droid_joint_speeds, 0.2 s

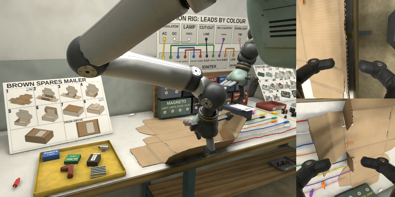R joints 94 54 -114 114 -51 5 59, 463 -172 172, 0 37 -93, 1 93 37, 45, tips 0 -32 129, 23 102 129, 0 31 130, -23 102 130. L joints 57 39 -107 130 -42 -66 141, 345 57 72, 42 -23 -88, -88 11 -46, 35, tips 0 29 129, 23 -103 129, 0 -25 131, -23 -103 129. Torso joints 842. Base. Camera -200 496 416, 89 -38 -25, -39 -92 -1

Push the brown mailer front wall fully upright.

[0.00, -0.01, 0.00, -0.01, 0.00, 0.00, 0.00, 0.64, 0.000, 0.000, 0.000, 0.000, 0.000, 0.000, 0.000, 0.000, 0.000, 0.000, 0.000, 0.000, 0.13, 0.17, -0.66, -0.22, 1.84, 0.35, -1.26, 0.73, 0.000, 0.000, 0.000, 0.000, 0.000, 0.000, 0.000, 0.000, 0.000, 0.000, 0.000, 0.000, 0.001, 0.000, 0.000, 0.00]
